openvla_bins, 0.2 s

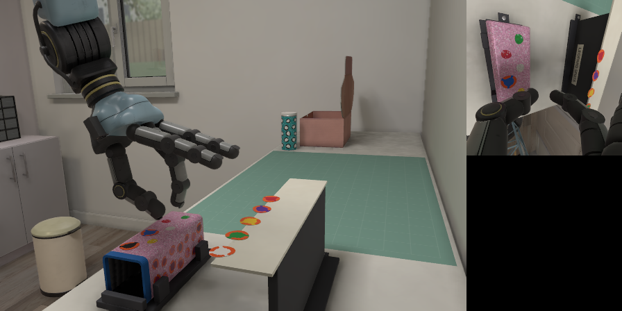R -106 67 602, 50 87 -1, 78 -45 -43, 18, tips 0 -22 176, 30 125 156, 0 20 178, -30 125 157. Camera 341, -4 -98 -22

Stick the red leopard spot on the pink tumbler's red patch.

154 120 130 117 134 102 32 128 128 128 128 128 128 128 128 128 128 128 128
